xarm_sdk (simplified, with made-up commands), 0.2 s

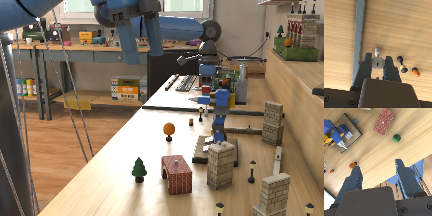R 376 -133 1061, 18 6 -98, -47 -87 -14, 60. L 476 290 859, 0 0 -100, -1 -100 0, 23. Base. Camera 540 -748 1138, -20 94 -29, 98 20 0
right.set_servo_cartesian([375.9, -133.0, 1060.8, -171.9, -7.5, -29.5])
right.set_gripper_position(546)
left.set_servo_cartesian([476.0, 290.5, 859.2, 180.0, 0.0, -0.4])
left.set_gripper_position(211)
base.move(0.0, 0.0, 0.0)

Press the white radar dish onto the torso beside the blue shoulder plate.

right.set_servo_cartesian([341.0, -174.3, 1024.4, -177.2, -5.9, -15.8])
left.set_servo_cartesian([476.1, 290.6, 859.1, 180.0, -0.1, -0.4])
left.set_gripper_position(0)
base.move(0.1, 0.0, 0.0)
